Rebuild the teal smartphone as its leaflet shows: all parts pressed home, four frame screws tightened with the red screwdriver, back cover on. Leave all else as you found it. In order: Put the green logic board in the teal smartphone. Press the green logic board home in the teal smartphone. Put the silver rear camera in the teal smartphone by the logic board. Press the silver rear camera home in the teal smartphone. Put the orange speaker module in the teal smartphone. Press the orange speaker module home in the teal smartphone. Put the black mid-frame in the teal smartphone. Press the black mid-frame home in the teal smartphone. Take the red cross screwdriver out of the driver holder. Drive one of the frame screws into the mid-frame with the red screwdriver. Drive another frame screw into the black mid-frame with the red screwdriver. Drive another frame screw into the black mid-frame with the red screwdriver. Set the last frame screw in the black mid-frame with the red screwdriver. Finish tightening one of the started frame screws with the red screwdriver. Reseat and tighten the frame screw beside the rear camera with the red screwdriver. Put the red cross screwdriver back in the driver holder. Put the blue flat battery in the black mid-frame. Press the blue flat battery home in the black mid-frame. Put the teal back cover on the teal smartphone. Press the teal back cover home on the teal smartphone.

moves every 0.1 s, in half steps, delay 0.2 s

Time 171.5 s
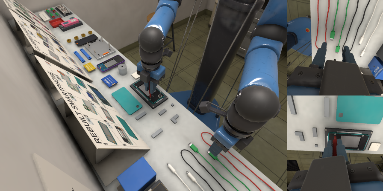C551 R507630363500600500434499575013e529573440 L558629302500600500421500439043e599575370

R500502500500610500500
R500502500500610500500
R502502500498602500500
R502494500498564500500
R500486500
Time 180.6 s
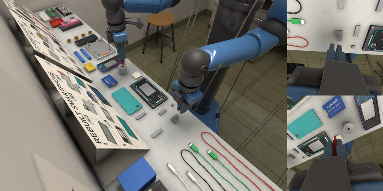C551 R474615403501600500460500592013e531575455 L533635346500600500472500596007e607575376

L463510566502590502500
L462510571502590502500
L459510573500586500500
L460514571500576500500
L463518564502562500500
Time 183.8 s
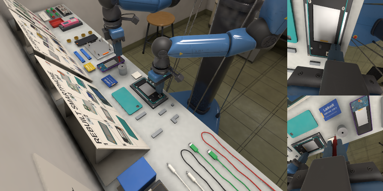C551 R472615405500600500457500590013e531575455 L517646375500600500579500561000e596575374

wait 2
L500498502
L500496502
L500496502
L500496502
L500492502
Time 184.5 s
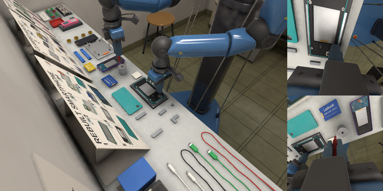C551 R472615404500600500457500590013e531575455 L517645375500600500579500561000e596575374

L498488500
L500486500
L500490500
hold
hold
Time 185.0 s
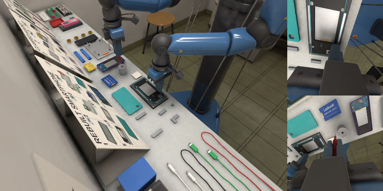C551 R472615405500600500457500590013e531575455 L517643375500600500579500561000e596575374

L502504498500498500510
L502510498502498502508
L502510498
L502508498500500500500
L500508500
L500506502
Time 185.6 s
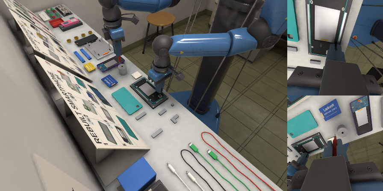C551 R472615405500600500457500590013e531575455 L517644375499600500578500562006e597575374

L500504500
L500502500
hold
L500500500
hold
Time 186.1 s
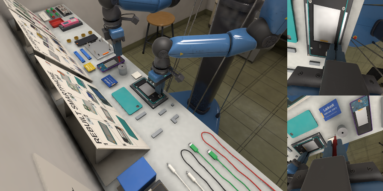C551 R472615405500600500457500590013e531575455 L517646375500600500578500562006e596575374

hold
L500500500500500500494
hold
hold
hold
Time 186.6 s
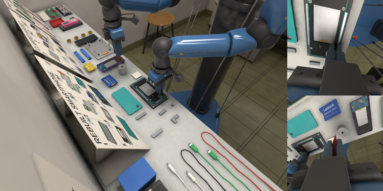C551 R472615405500600500457500590013e531575455 L517646375500600500578500562006e596575374

hold
hold
hold
hold
hold
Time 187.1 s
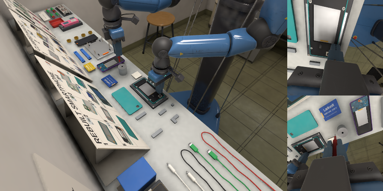C551 R472615405500600500457500590013e531575455 L517646375500600500578500562000e596575374

hold
hold
hold
hold
hold
